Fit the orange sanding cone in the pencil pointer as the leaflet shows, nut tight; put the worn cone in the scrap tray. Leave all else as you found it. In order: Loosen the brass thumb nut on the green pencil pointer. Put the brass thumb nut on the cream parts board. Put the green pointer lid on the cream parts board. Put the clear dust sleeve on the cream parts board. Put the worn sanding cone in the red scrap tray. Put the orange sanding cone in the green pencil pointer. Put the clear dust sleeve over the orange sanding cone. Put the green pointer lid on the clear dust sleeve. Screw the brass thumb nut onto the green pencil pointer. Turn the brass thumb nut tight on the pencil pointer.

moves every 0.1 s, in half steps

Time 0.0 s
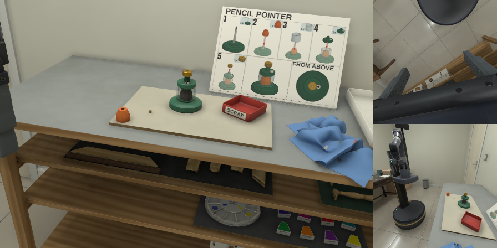C529 R445549325501600500416501555110e376446309

hold
B503499500
B509496500
B519493500
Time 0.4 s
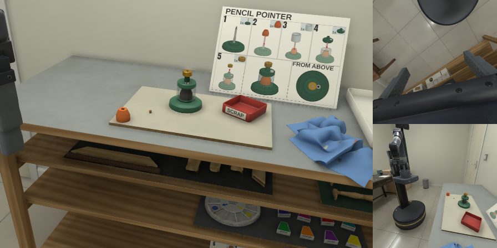C529 R447549327501600500416501555110e377446310

B529489499
B537485499
B544482499
B550480499
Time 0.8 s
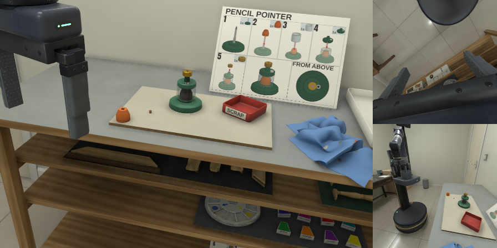C529 R462549337501600500416501555110e391446320

B556478499
B559477498
B561476498
B563475499
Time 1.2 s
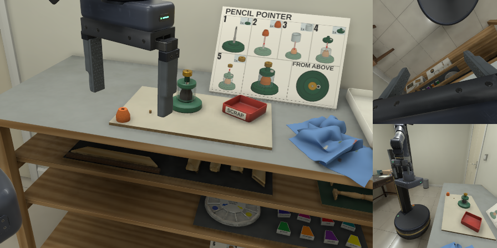C529 R486549353501600500417501555110e413446336

B563474499
B561475498
B557478498
B551480499
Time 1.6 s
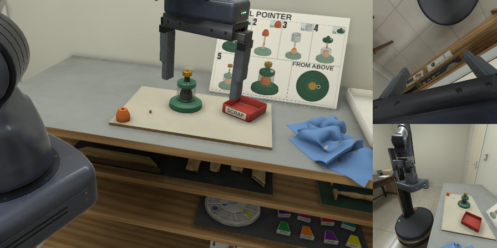C529 R507549367501600500417500556110e437446352

B545482499
B538485499
B531488500
B521492500
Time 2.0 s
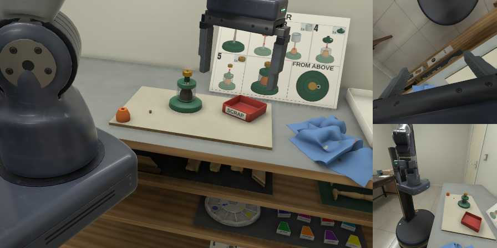C529 R523549378500600500417500556110e452446363

B511495500
hold
hold
hold
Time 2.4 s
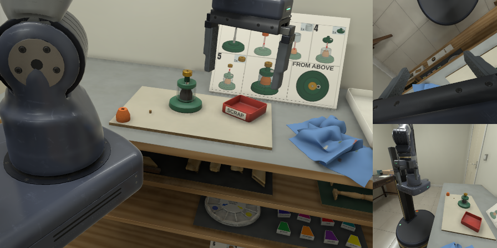C529 R524549379501600500417501556110e455446364

hold
R496504525500510500496
R488510555500522503488
R483516583500530503500
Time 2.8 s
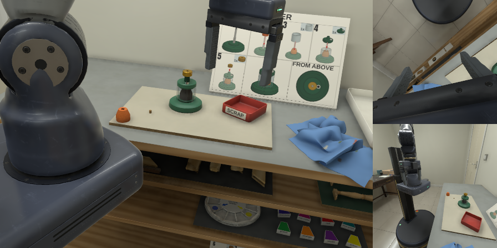C529 R523550387500600500424500565098e456446365

R480520603500538500493
R478522610500542500500
R479522611502542499493
R478522614502544499500
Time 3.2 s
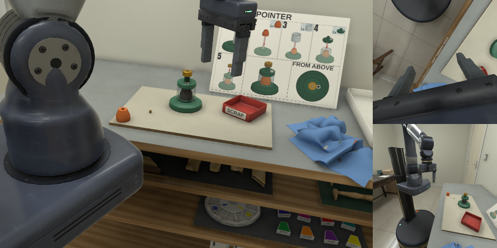C529 R519554408500600499444501583084e463447371

R479520611502544499492
R479520611503542500500
R479522611503542500493
R478522614500544500500
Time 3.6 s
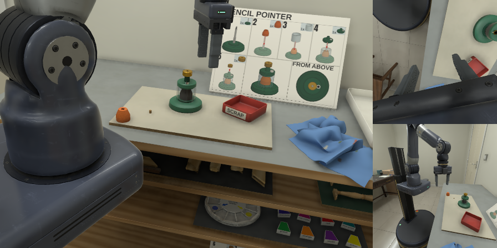C529 R513560435500600499477501597069e469450383

R479522611500542500492
R480522613503542500500
R479522611503544500493
R478522610502544499500
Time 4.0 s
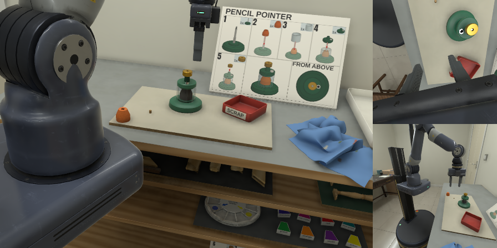C529 R509564460500600499510501600054e474457400

R479522608502542499495
R483522593503536500500
R486524577503530500500
R489534557502522499500
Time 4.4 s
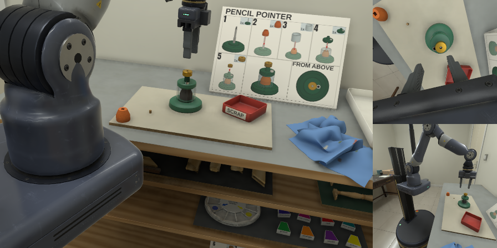C529 R505570479500600500535500594049e475465414

R493546542502516499500
R496546522
R499536508501504502497
R500518500
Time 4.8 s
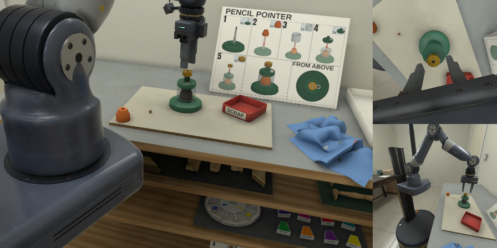C529 R504579484499600499540501592046e477472422

hold
R500498497502500499500
hold
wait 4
R499498496
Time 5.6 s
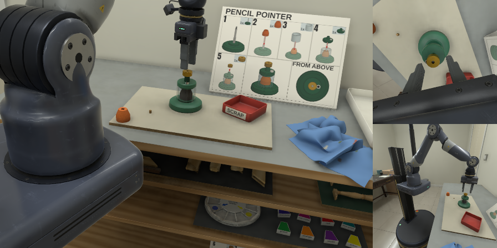C529 R505579484500600500540500591046e477472422

hold
hold
hold
R499510496500500500497
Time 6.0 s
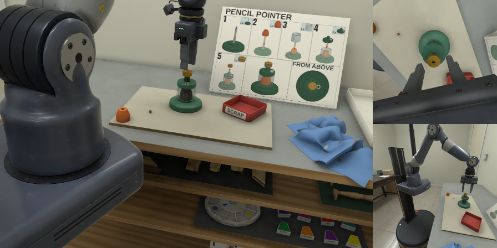C529 R504579484500600500540500591046e477472422

R498522494
R498524494
R499520496
R500512497
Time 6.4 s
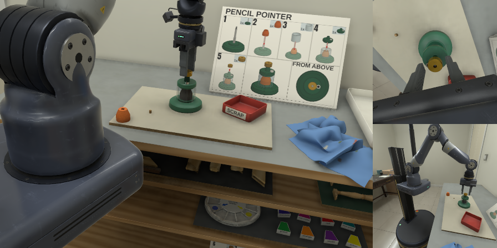C529 R504584483500600500540500591043e478473423

hold
R500500497
R500500497500500500460
R500498497500500500460
R500498497500500500462
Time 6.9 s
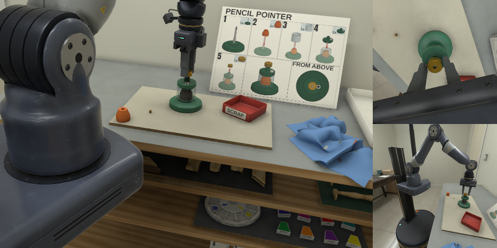C529 R504585483500600500540500592030e478474424

R499498498
hold
hold
R499498498500496500500
R499498498500480500500
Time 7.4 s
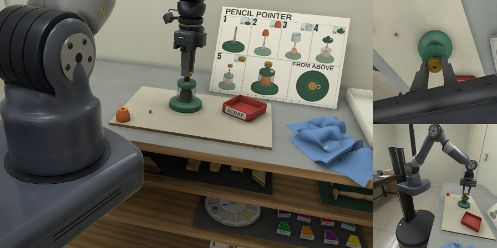C529 R504585483500600500540500592027e478474424

R500498497500458500500
R500498497501430502500
R500498497501408502500
R500498497500398500500
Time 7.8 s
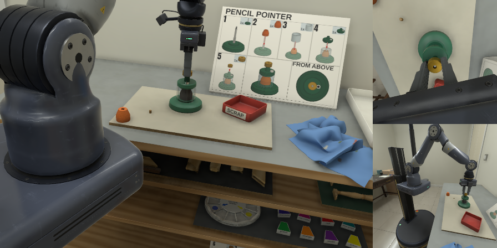C529 R504585483500600500493500600027e478474423

R502498499500394500500
R502498499501396502500
R500498500501398502500
R500498500500398500500
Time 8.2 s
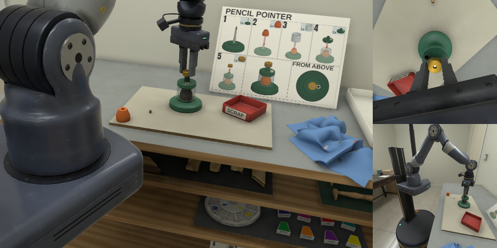C529 R504585483500600500424500565027e478474424

R500498500501398502500
R500498500501398502500
R500498500501396502500
R500498500501398502500
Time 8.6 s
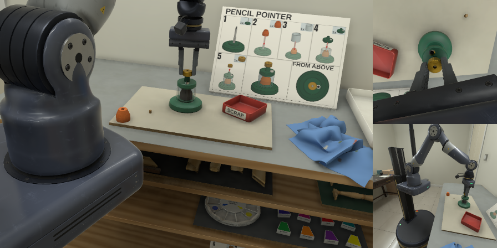C529 R504585483500600499400500492027e478474424

R500498500501398502500
R499498498501396502500
R499498498501404502500
R499498498501442502500
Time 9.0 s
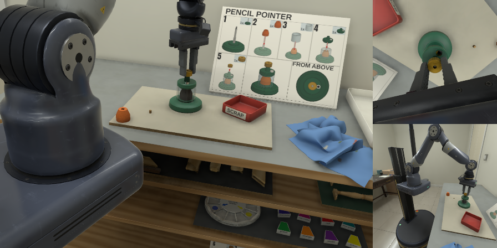C529 R504585483501600500433500426027e478474423

R499498498500478503500
hold
hold
R499498498501500502511
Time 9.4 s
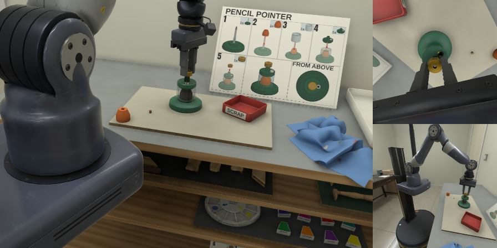C529 R504585483501600500441500420027e478474423

hold
hold
hold
R500498497500508500500
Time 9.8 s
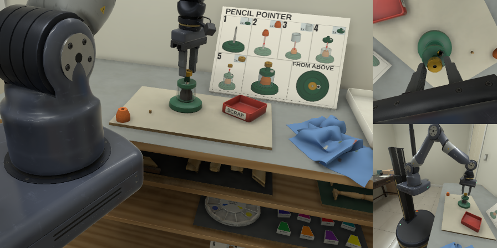C529 R504584483500600500441500420038e478474423

R500498497500544500500
R499498498500582500500
R499500498500598500500
R499500498500602500500
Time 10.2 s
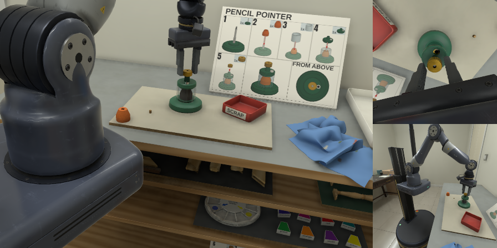C529 R504584483500600500409500459038e478474423

R500498497500600500500
R500498497500600500500
R500498497500600500500
R500498497500602500500
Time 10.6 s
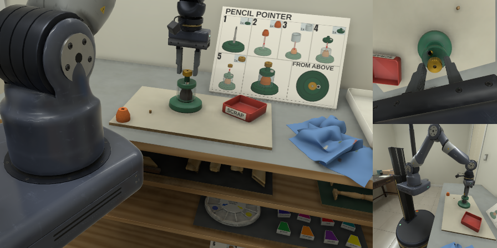C529 R504585483500600500406500533038e478473423

R500498497500602500500
R499498498500600500500
R499498498500602500500
R500498500500600500500
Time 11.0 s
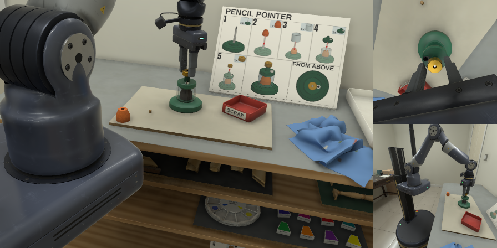C529 R504584483500600500456500590038e478473423

R502500499500602500500
R500500497500602500500
R500498497500602500500
R499498498500602500500
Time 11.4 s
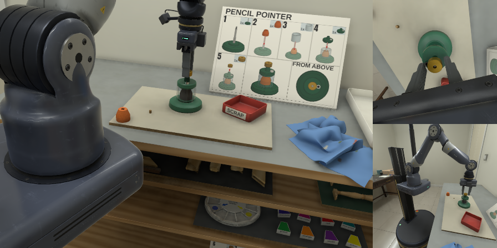C529 R504585483500600500530500595038e478474423

R499498498500600500500
R500498497499602498500
R500498497499602498500
R499498498500602500500
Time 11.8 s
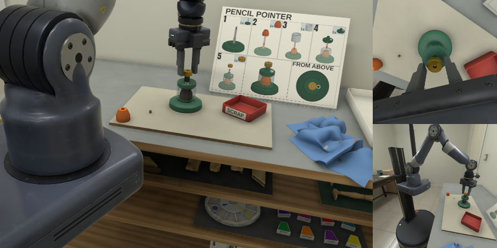C529 R504584483500600500588500547038e478474423

R499498498500600500500
R500498497500596500500
R502498499500558500500
R502498499500522500500
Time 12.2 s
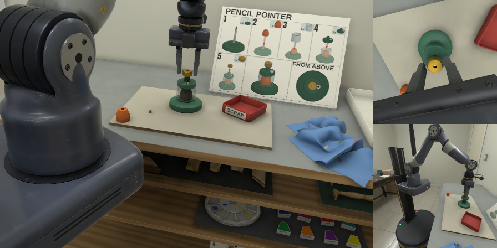C529 R504584483500600500599500486038e478474423

hold
R500500497502500499463
hold
R499498498
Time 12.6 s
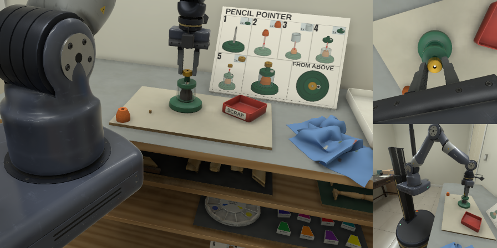C529 R504585483500600500599500484028e478474423

hold
R499498498500492500500
R499498498500454500500
R499498498500412500500
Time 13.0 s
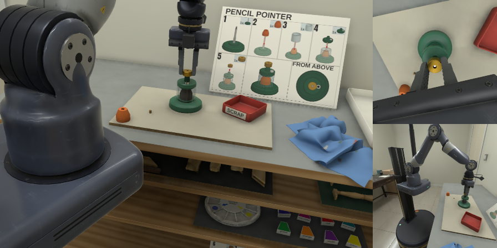C529 R504585483500600500600500499027e478474423

R500498497500392500500
R500498497500390500500
R500498497500390500500
R499498498500390500500
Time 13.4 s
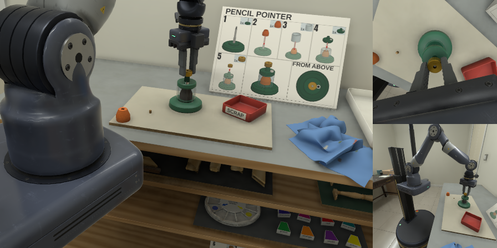C529 R504585483500600500569500572027e478474423

R499498498501390502500
R499498498501392502500
R500498497500390500500
R500498497500390500500
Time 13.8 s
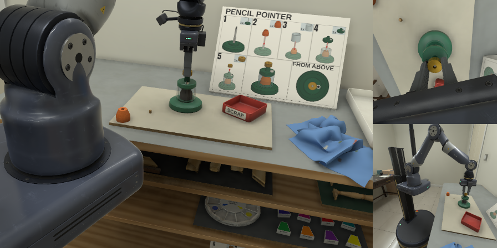C529 R504585483500600500494500600027e478474423

R499498498501390502500
R499498498500390500500
R499498498500390500500
R499498498501388502500
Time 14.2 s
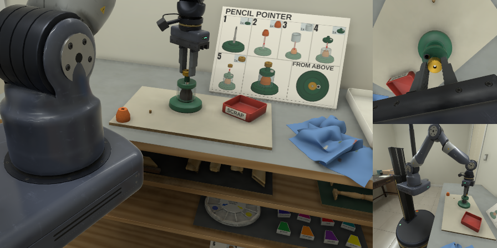C529 R504585483500600500429500570027e478474423

R499498498501392502500
R499498498500392500500
R499498498500392500500
R499498498500390503500
